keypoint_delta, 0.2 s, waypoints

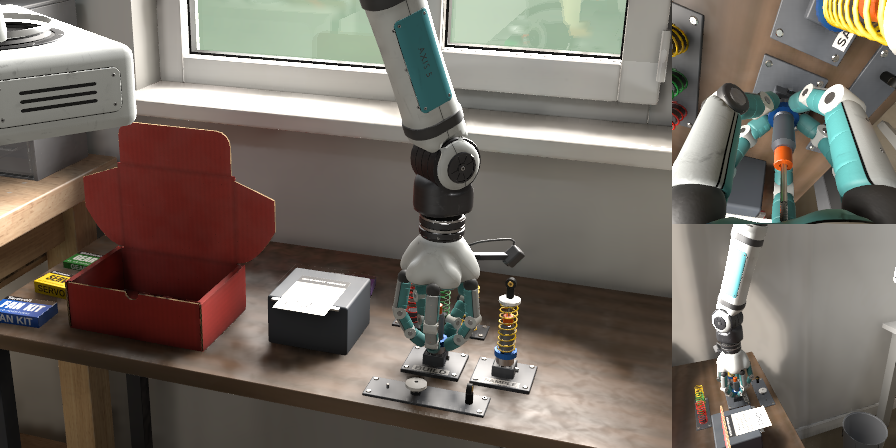R 142 617 1190, 0 100 0, -78 0 -62, 24, tips 0 -21 147, 20 -6 146, 12 16 146, -12 16 146, -20 -6 146. Base. Camera 661, 0 36 93, 100 -1 0

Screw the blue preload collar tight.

R499500501490499490513500509t500506497i494502497m496494496r503493496l509502496 B500500500
